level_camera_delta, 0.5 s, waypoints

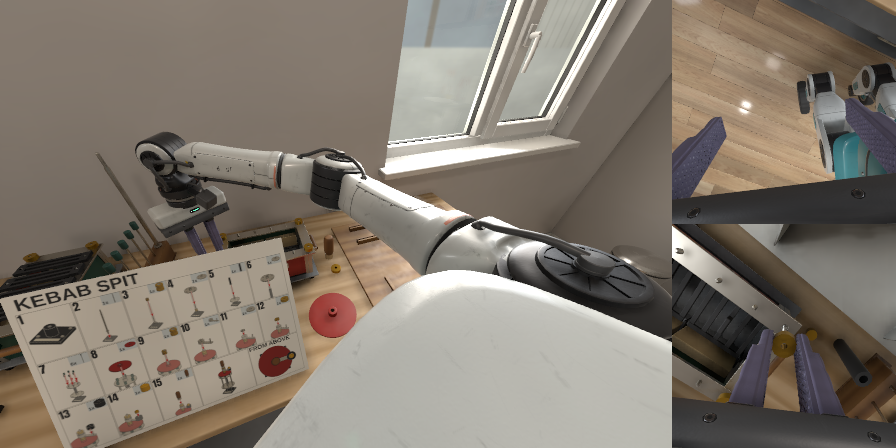R -297 400 383, 0 100 0, -65 0 -76, 23. L -312 196 -197, 0 100 0, 61 0 79, 128. Base. Head -52 38. Camera 560, 0 61 79, 100 0 0

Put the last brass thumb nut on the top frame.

R503514496500500500477 L500500500 B500500500
